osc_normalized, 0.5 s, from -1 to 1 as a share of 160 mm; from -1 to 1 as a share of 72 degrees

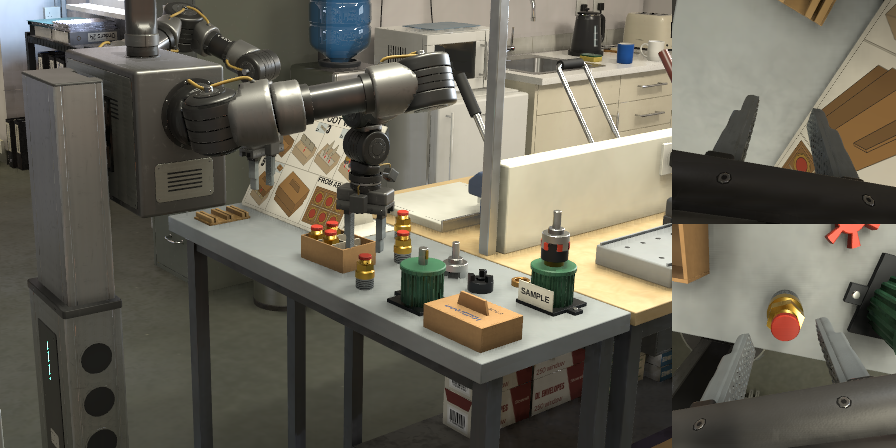R 437 -200 96, 0 0 -100, 50 -87 0, 56. L 480 301 112, 0 0 -100, 95 30 0, 45. Base. Camera -751 -1868 754, 53 80 -29, 83 -55 1

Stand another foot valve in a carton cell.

[0.001, 0.000, -0.152, 0.000, 0.000, 0.000, -0.02, 0.000, 0.000, 0.000, 0.000, 0.000, 0.000, 0.19, 0.000, 0.000, 0.000]
